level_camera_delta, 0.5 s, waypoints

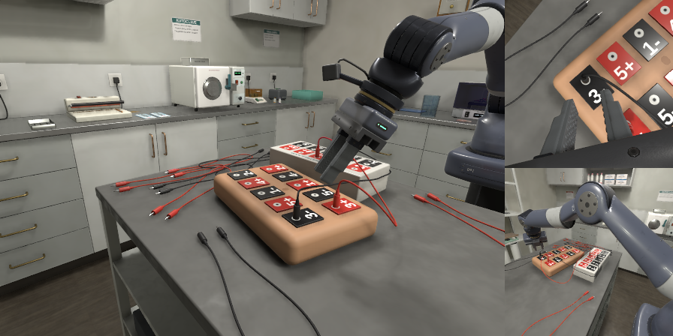R 127 166 453, -49 87 4, -5 -7 100, 28. Base. Camera 1170, 1 34 94, 100 -2 0

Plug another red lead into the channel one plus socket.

R614484556544456469500 B500500500
